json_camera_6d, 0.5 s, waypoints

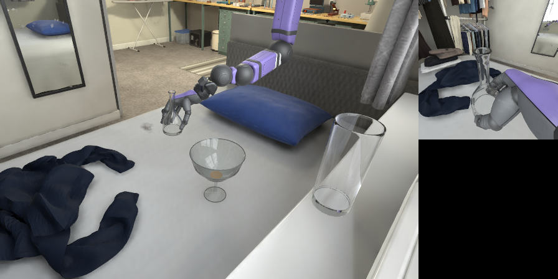R -128 -57 918, -30 95 -6, -90 -26 36, 58, tips 15 10 123, 21 82 123, 4 84 123, -12 80 120, -27 78 107. Base. Camera 693, 3 -85 -53
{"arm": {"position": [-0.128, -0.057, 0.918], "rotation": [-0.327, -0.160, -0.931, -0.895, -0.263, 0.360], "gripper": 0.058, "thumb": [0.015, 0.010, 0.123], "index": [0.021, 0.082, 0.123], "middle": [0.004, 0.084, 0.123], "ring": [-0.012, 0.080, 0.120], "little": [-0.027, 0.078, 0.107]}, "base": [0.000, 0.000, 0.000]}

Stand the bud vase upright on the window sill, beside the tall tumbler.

{"arm": {"position": [-0.032, -0.044, 0.740], "rotation": [-0.082, -0.116, -0.990, -0.990, -0.103, 0.094], "gripper": 0.044, "thumb": [0.018, 0.048, 0.111], "index": [0.021, 0.061, 0.121], "middle": [0.004, 0.067, 0.120], "ring": [-0.012, 0.076, 0.119], "little": [-0.027, 0.078, 0.107]}, "base": [0.000, 0.000, 0.000]}
